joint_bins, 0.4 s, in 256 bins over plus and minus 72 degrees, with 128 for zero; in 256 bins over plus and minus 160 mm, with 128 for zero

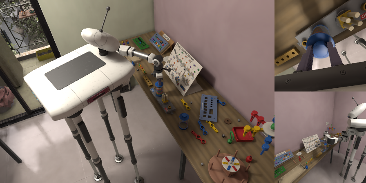R joints -65 99 86 135 82 85 -34, 582 -24 165, 2 -1 -100, -59 -80 0, 33. Torso joints 668. Base. Camera -293 -949 1334, 41 58 -70, 76 -64 -10

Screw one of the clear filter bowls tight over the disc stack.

128 123 126 128 130 132 213 50 128 128 128 128
